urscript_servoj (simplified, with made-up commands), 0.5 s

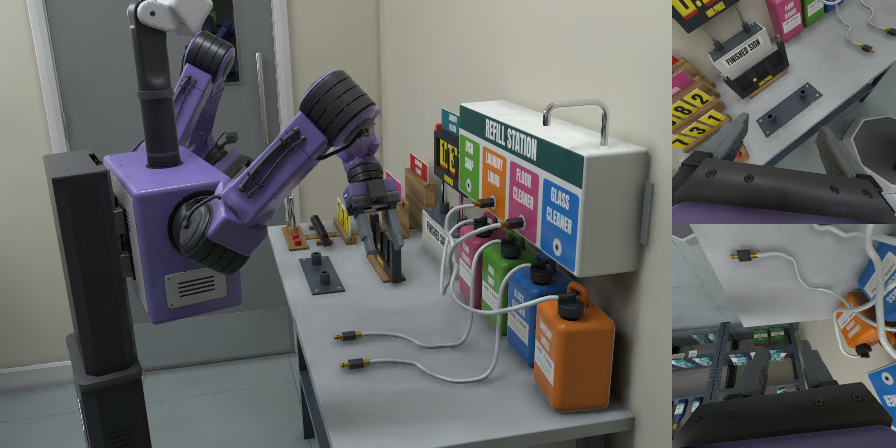R joints 145 28 48 117 75 125 -62, 391 -221 260, -7 -60 -80, 99 -13 1, 46. L joints 151 -10 -62 138 -131 99 153, 355 378 228, 59 -46 -66, -79 -49 -36, 94. Torso joints 687. Base. Camera -217 -1312 716, 40 86 -31, 90 -44 -5
right: servoj([2.5266, 0.4894, 0.8447, 2.0486, 1.3015, 2.1752, -1.0879])
right: rq_move(131)
left: servoj([2.6433, -0.1685, -1.0734, 2.4166, -2.2797, 1.7291, 2.6737])
left: rq_move(0)
set_torso([0.687])
set_base([0.000, 0.000, 0.0000])

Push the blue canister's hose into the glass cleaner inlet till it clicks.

right: servoj([2.1328, 0.6552, 0.9618, 2.0814, 1.5311, 2.0999, -0.1126])
set_base([0.000, 0.000, 0.0004])
